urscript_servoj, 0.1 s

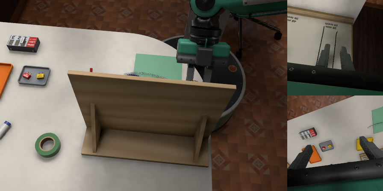R joints 7 115 11 122 121 -91 34, 388 -422 270, 0 0 -100, 0 100 0, 110. L joints 117 9 -111 111 -108 78 -68, 565 -30 149, 61 9 -79, -13 99 1, 24. Torso joints 524. Camera 937 -82 713, -51 -10 -86, -23 97 2
servoj([0.1295, 2.0132, 0.1941, 2.1341, 2.1159, -1.5966, 0.5856]) # right
rq_move(0) # right
servoj([2.0341, 0.1626, -1.9443, 1.9338, -1.8863, 1.3560, -1.1895]) # left
rq_move(198) # left
set_torso([0.524])

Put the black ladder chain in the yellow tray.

servoj([0.1311, 2.0126, 0.1934, 2.1347, 2.1158, -1.5973, 0.5859]) # right
servoj([2.0318, 0.1619, -1.9647, 1.9066, -1.8926, 1.3297, -1.2079]) # left
